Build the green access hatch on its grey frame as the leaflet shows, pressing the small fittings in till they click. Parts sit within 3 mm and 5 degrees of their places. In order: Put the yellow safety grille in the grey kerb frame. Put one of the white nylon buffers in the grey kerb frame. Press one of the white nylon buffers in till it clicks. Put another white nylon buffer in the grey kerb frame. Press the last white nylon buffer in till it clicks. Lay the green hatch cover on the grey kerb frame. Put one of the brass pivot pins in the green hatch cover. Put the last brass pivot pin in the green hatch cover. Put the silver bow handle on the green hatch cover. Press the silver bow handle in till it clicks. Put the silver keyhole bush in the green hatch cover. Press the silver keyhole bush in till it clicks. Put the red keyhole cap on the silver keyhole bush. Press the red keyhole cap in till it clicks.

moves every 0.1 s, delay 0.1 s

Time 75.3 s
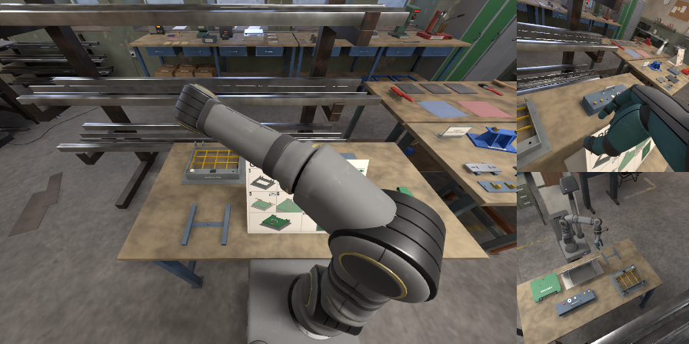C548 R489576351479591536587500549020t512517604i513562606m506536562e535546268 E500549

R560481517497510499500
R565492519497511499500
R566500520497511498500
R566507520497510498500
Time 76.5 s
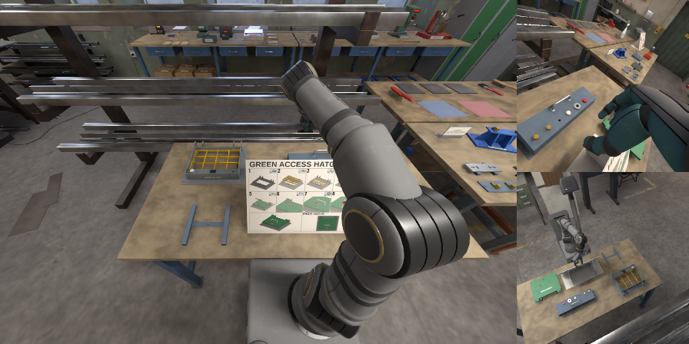C548 R548581371494595531598500518020t512517604i513562606m506536562e540546272 E500549

R548543525498508499500
R545546526498507499500
R541548526498506499500e525516534
R537551526499506499500
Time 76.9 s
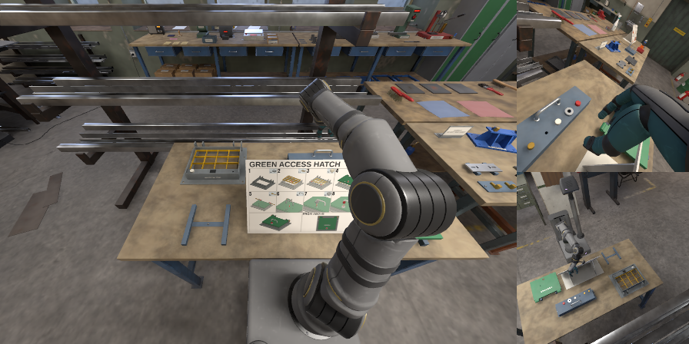C548 R564595379498596528600499509020t512517604i513562606m506536562e547549283 E500549

R533554526499505499500
R529556526499504499500
R525559526499503499500
R519560526500503499500
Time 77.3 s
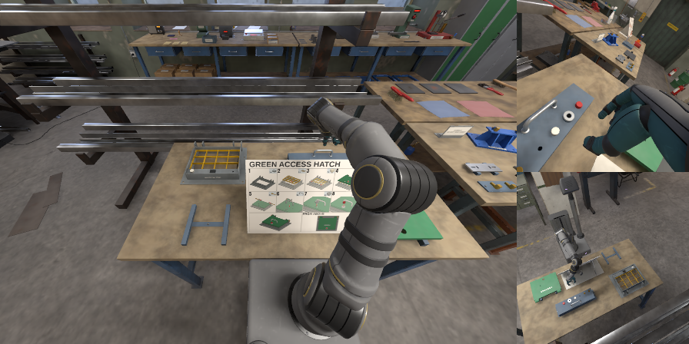C548 R576613387501596526600499503020t512517604i513562606m506536562e555556294 E500549

R514560525
R510554522
R506543517
R503527511
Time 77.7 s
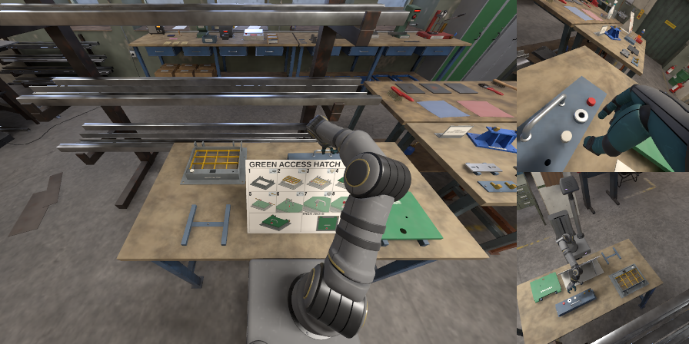C548 R581632395502597526600498500020t512517604i513562606m506536562e559566306 E500549

hold
R500504502500500500500
hold
R500500500
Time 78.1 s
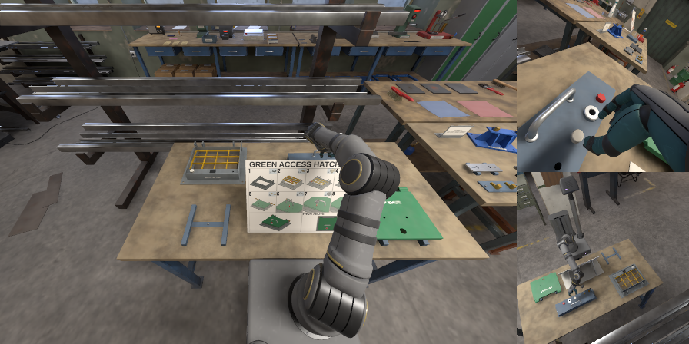C548 R582639398502597526600498500020t512517604i513562606m506536562e559570309 E500549

hold
hold
hold
R500499499
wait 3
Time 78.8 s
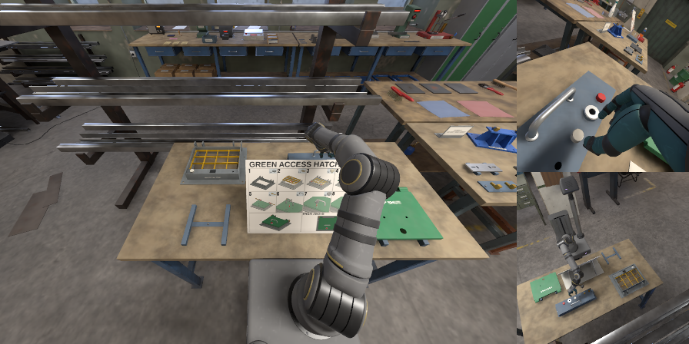C548 R582639398502597526600498500020t512517604i513562606m506536562e559570309 E500549

R500505501
R500512503
R500520505500501500500
R501525506
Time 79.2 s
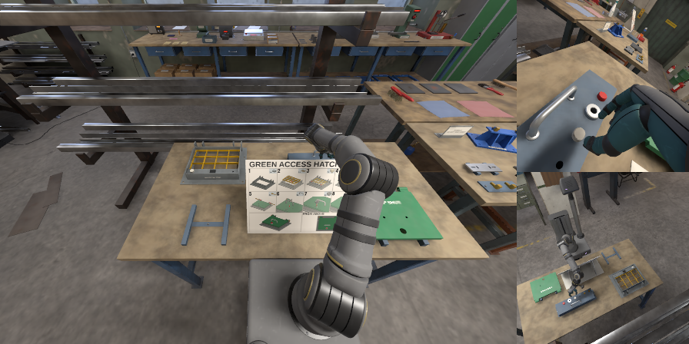C548 R582641398502597526600498500020t512517604i513562606m506536562e559570310 E500549

R501525506
R501522505
R501515504
R500510503
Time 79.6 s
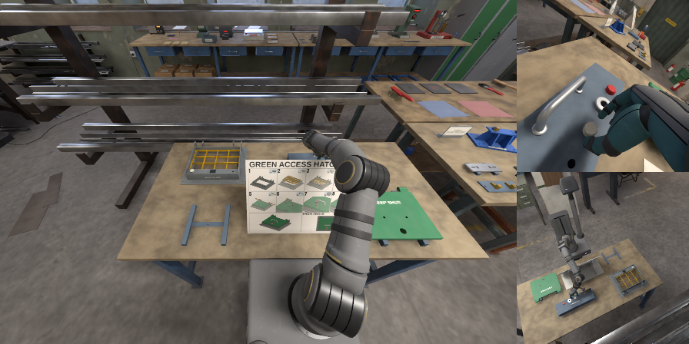C548 R582649400502597526600498499020t512517604i513562606m506536562e559575313 E500549

hold
hold
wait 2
Rt500505500i500494500
hold
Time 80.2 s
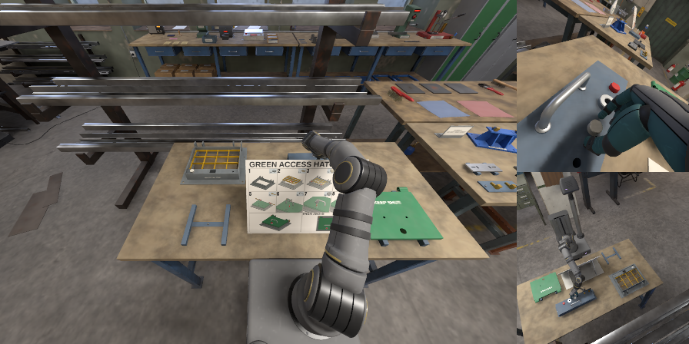C548 R582651401502597526600498499019t512517604i513562606m506536562e559577314 E500549

Ri500494500
Rt500504500i500494500
Rt500504500i500494500
Rt500504500i500494500
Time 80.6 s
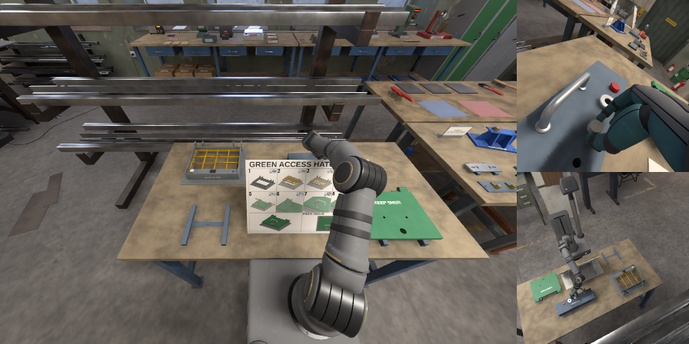C548 R582651401502597526600498499012t513522604i513555606m506536562e559577314 E500549

Rt500504500i500499499
Rt500503499i501494498
Rt501509497i502488496m500500498
Rt501514495i503482494m500500497
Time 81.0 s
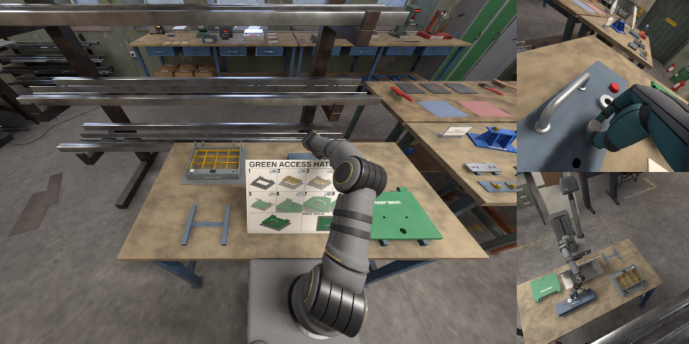C548 R582651401502597526600498499008t513524605i513554606m506536562e559577314 E500549

Rt501515495i503482494
Rt501510497i502488496m500500497
Rt501506499i501492498m500500497
hold
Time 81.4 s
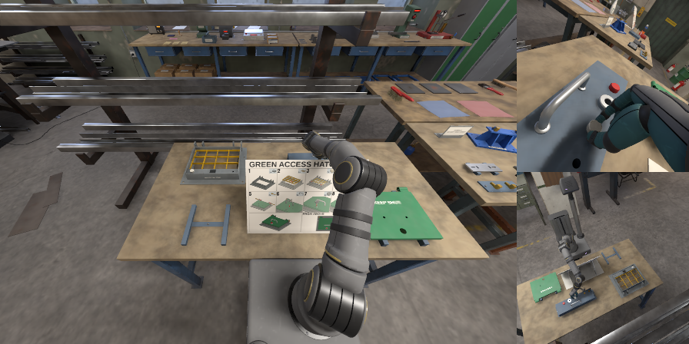C548 R582651401502597526600498499007t512525604i513552605m506536559e559577314 E500549

Rm500500497
hold
hold
R500498500m500501498
R500496500
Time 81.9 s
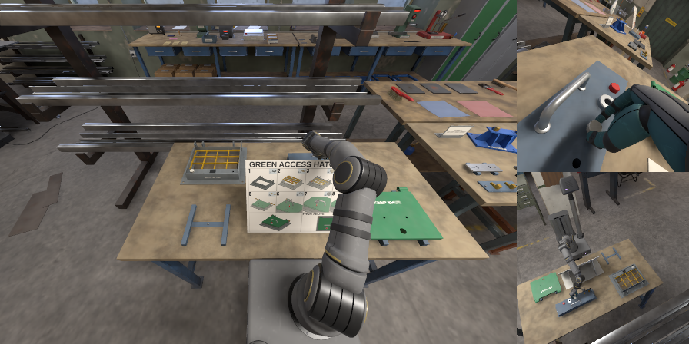C548 R582651401502597526600498499008t513524604i513552606m506536555e559577314 E500549

R500493500
R500490500
R500486500
R498481499
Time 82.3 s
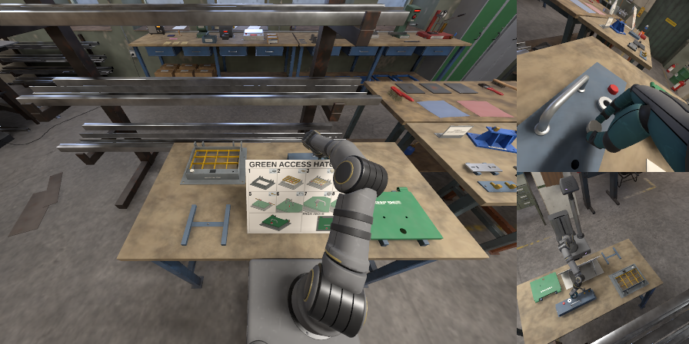C548 R582649401502597526600498499008t513524604i513552606m506538554e559576314 E500549

R487472498500498500500
R473464496500496500500
R456465494500494500500
R445471493500492500500
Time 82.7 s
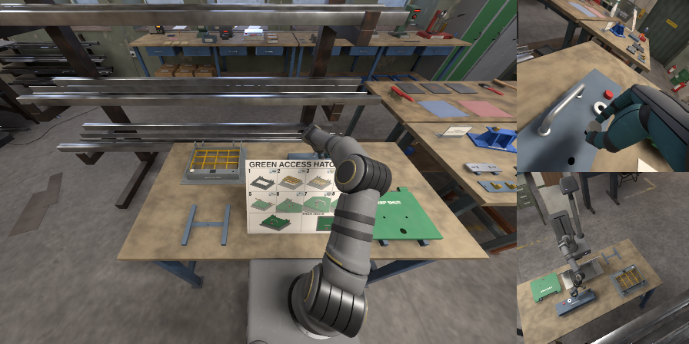C548 R578641400502597526600498501008t513524605i513552606m506537554e558572311 E500549

R438479492500491500500
R435484492499491500500
R434488492499491500500
R434491492499491500500
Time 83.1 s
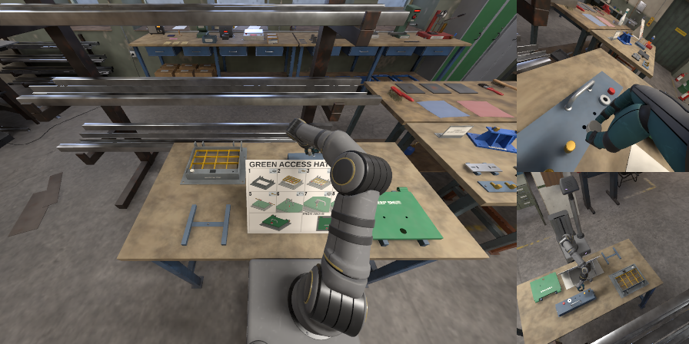C548 R559633398500596526599498511008t513524605i513552606m506537554e552566308 E500549

R433493492500491500500
R433495491500490500500
R433497491500490501500
R433498491500490501500
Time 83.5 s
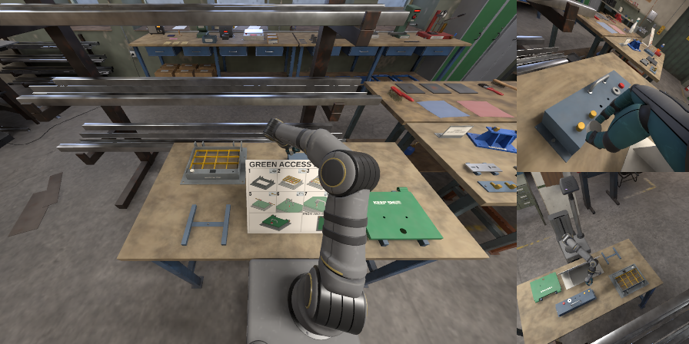C548 R537630396497597526598497521008t513524605i513552606m506537554e545564307 E500549

R433500492500491501500
R433501492500491500500
R433503492500491500500
R434506492500490500500
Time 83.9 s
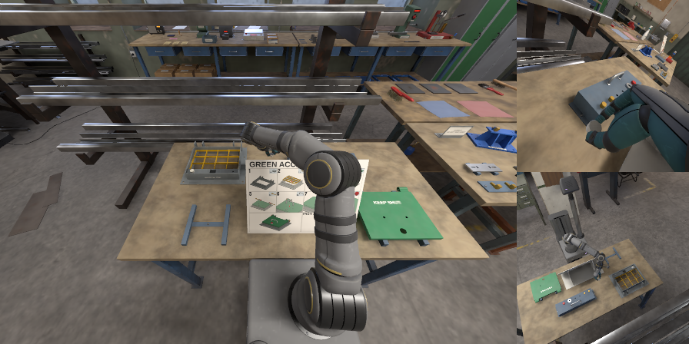C548 R514630393494597525595498532008t513524605i513552606m506537554e537565309 E500549

R434508492500490501500
R434511492500490501500t501509497i501491497m500500499
R436516491500491501500t501511497i502489497
R439521492500491500500t501512496i502488496
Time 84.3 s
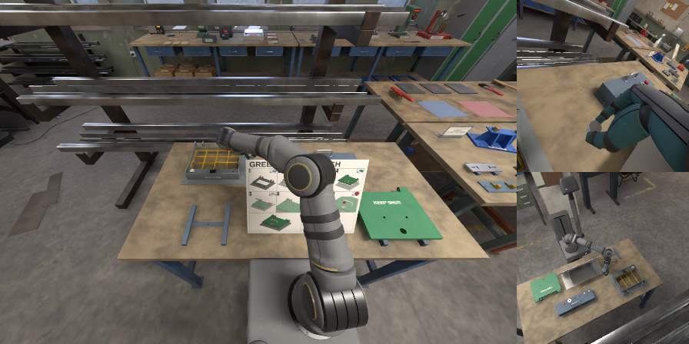C548 R492632390491597524591498542008t513524604i513552606m506538554e528571312 E500549

R452526494500493500500t501514496i502486495
R467527496500495500500t502515495i503485494
R483520498t502516495i503484494
Rt501513496i502487495
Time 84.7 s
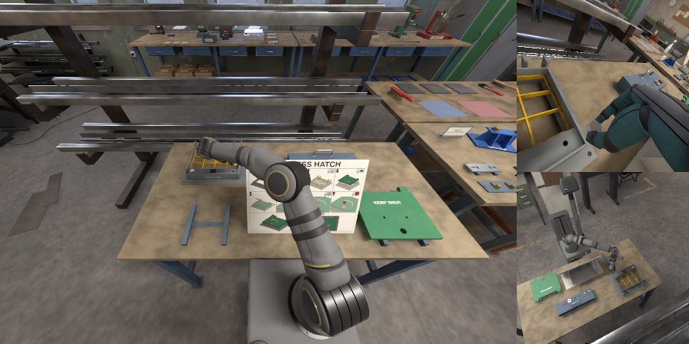C548 R474640388489597523587498549008t513524604i513551605m506537553e518579314 E500549

R498503499t501508498i501492497
Rt501507498i501493498
Ri501493498
hold
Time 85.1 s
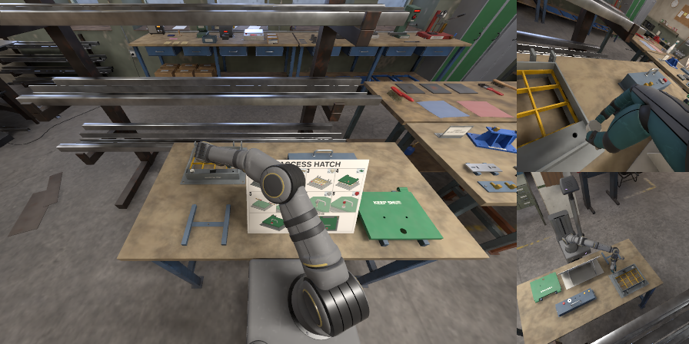C548 R472643388489597523586498550008t513524604i513552605m506537553e516581314 E500549

R501502502
R501507504
R500514506
R499520508
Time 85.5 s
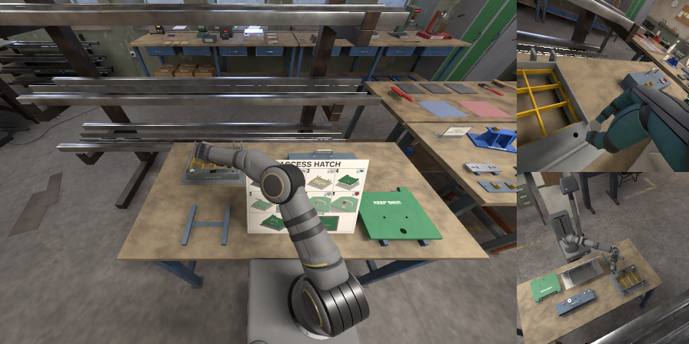C548 R472644388489597523586498550008t513524604i513552605m506537553e516581315 E500549

R498520508
R499516506
R500510504
R501507502
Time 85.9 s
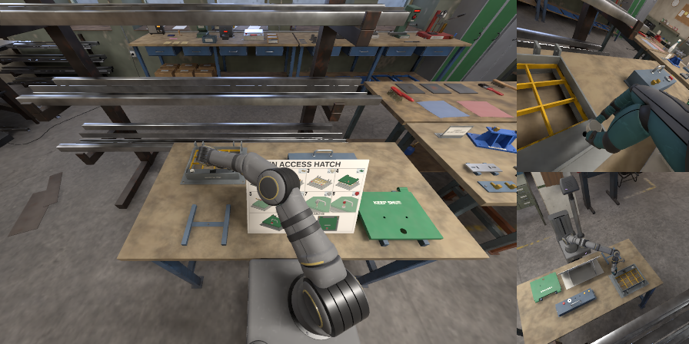C548 R471650391489597523586498550008t513524604i513552605m506537553e514586316 E500549

R501505501
R501504500
R501504500
R501505500
